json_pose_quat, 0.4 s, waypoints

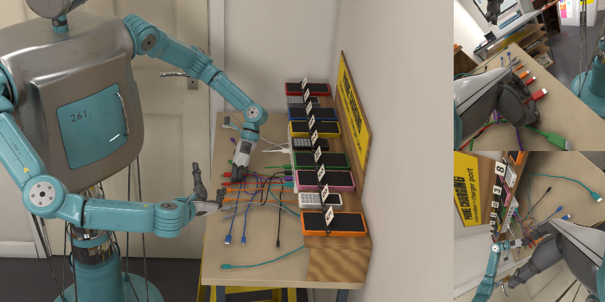R 433 124 201, -59 78 21, 35 48 -80, 96, tips 15 -12 123, 21 106 124, 4 106 125. L 296 378 -5, -20 -15 -97, -60 80 0, 7, tips 18 -31 106, 18 -63 108, 6 -43 74. Base. Camera 1236 -702 1072, -55 62 -56, 74 67 0
{"right": {"position": [0.433, 0.124, 0.201], "rotation": [0.776, -0.509, -0.372, 0.016], "gripper": 0.096, "thumb": [0.015, -0.012, 0.123], "index": [0.021, 0.106, 0.124], "middle": [0.004, 0.106, 0.125]}, "left": {"position": [0.296, 0.378, -0.005], "rotation": [0.120, 0.314, -0.941, 0.038], "gripper": 0.007, "thumb": [0.018, -0.031, 0.106], "index": [0.018, -0.063, 0.108], "middle": [0.006, -0.043, 0.074]}, "base": [0.000, 0.000, 0.000]}

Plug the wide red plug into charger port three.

{"right": {"position": [0.432, 0.125, 0.201]}, "left": {"position": [0.295, 0.378, -0.006], "rotation": [0.120, 0.314, -0.941, 0.037], "gripper": 0.001, "thumb": [0.018, -0.035, 0.106], "index": [0.018, -0.058, 0.107]}}
